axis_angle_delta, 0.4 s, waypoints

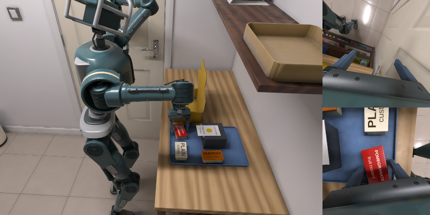R 395 -105 890, 3 -33 -94, -99 -11 0, 74. L 58 589 1190, 0 0 -100, 0 100 0, 110. Base. Camera 204 -982 1750, 8 78 -62, 100 -9 2

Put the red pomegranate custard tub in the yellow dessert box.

right position: 0.0 0.0 0.0; gripper: 5.3
left position: 0.0 0.0 0.0
base: 0.0 0.0 0.0
